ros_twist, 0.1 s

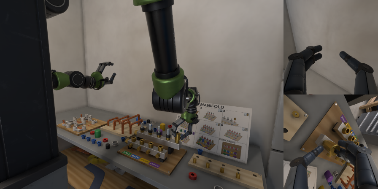R 549 -124 127, -37 34 -86, -64 58 51, 37, tips 0 -27 145, 12 26 146, -12 26 147. L 395 221 479, 89 0 47, 47 0 -89, 44, tips 0 31 145, 12 -30 147, -12 -30 147. Base. Camera -195 -395 481, 81 56 -17, 57 -82 0

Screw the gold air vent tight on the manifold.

right_twist: {linear: {x: 0.006, y: 0.007, z: -0.001}, angular: {x: -0.01, y: -0.01, z: 1.73}}
right_gripper: {position: 0.029}
right_thumb: {thumb_x: 0.000, thumb_y: 0.000, thumb_z: 0.000}
right_index: {index_x: 0.000, index_y: -0.015, index_z: 0.000}
right_middle: {middle_x: 0.000, middle_y: 0.000, middle_z: 0.000}
left_twist: {linear: {x: 0.000, y: 0.000, z: 0.000}, angular: {x: 0.00, y: 0.00, z: 0.00}}
left_gripper: {position: 0.044}
left_thumb: {thumb_x: 0.000, thumb_y: 0.000, thumb_z: 0.000}
left_index: {index_x: 0.000, index_y: 0.000, index_z: 0.000}
left_middle: {middle_x: 0.000, middle_y: 0.000, middle_z: 0.000}
cmd_vel: {linear: {x: 0.000, y: 0.000}, angular: {z: 0.00}}
